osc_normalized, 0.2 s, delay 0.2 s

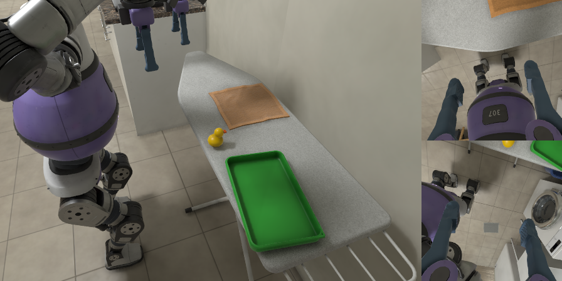R 273 -352 1221, 0 0 -100, 0 -100 0, 100. L 441 -60 1132, 0 0 -100, 0 -100 0, 100. Camera 176 -1045 1563, 26 69 -68, 93 -36 0

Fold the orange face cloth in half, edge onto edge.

[0.018, -0.036, -0.009, 0.026, -0.010, -0.028, -1.00, 0.000, 0.000, 0.000, 0.000, 0.000, 0.000, -1.00]
